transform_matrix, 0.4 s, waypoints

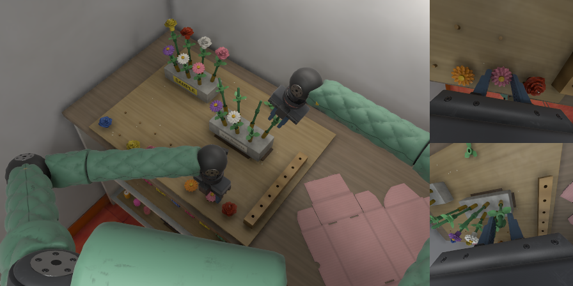R 816 -3 987, 5 28 -96, -35 -89 -28, 27. L 577 133 838, 0 0 -100, -36 -93 0, 42. Base. Camera 6 -60 2017, 54 17 -83, 31 -95 0
right matrix: 0.936 -0.348 0.046 0.816 -0.347 -0.895 0.281 -0.003 -0.056 -0.279 -0.959 0.987; gripper: 0.027
left matrix: 0.933 -0.361 -0.002 0.577 -0.361 -0.933 0.000 0.133 -0.002 0.001 -1.000 0.838; gripper: 0.042
base: 0.000 0.000 0.000

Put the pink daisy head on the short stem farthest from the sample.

right matrix: 0.936 -0.349 0.044 0.816 -0.347 -0.896 0.275 -0.019 -0.057 -0.273 -0.960 1.029
left matrix: 0.932 -0.361 0.038 0.601 -0.362 -0.932 0.010 0.123 0.032 -0.023 -0.999 0.887; gripper: 0.038
